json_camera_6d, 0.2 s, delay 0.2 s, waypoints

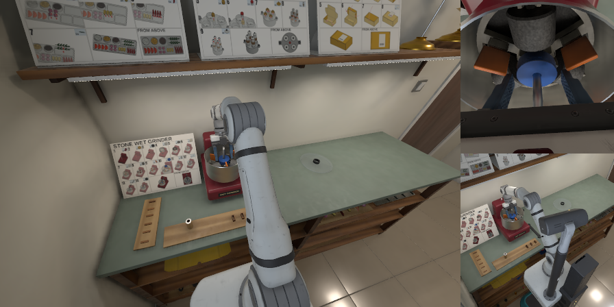R -32 19 817, 9 95 30, 97 -15 19, 68. Base. Camera 731, 0 -78 -63
{"arm": {"position": [-0.032, 0.019, 0.817], "rotation": [-0.227, -0.277, 0.934, 0.970, -0.155, 0.190], "gripper": 0.068}, "base": [0.000, 0.000, 0.000]}

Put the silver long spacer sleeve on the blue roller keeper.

{"arm": {"position": [-0.033, 0.001, 0.803], "rotation": [-0.227, -0.271, 0.935, 0.970, -0.152, 0.191], "gripper": 0.068}, "base": [0.000, 0.000, -0.001]}
